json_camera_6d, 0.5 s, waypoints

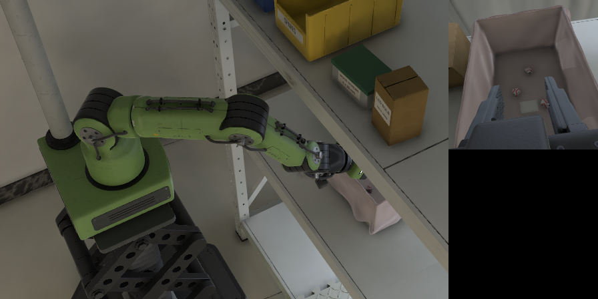R 376 25 1771, 78 3 63, 48 62 -62, 54. Camera 1522, -8 -65 -76
{"arm": {"position": [0.376, 0.025, 1.771], "rotation": [0.403, -0.788, -0.466, 0.482, 0.615, -0.624], "gripper": 0.054}}

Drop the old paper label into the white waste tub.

{"arm": {"position": [0.353, 0.023, 1.752], "rotation": [0.403, -0.788, -0.466, 0.482, 0.615, -0.624], "gripper": 0.070}}
